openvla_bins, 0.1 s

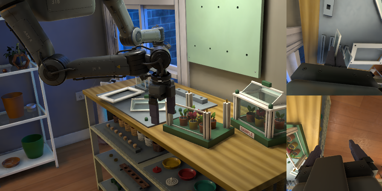R 72 71 1122, 7 94 32, -59 30 -75, 94. L 102 -184 1982, 7 94 33, -85 23 -47, 7. Base. Camera 643, -7 -94 -32

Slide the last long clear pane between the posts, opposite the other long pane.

128 128 128 128 128 128 255 135 130 110 128 128 128 0 128 128 128
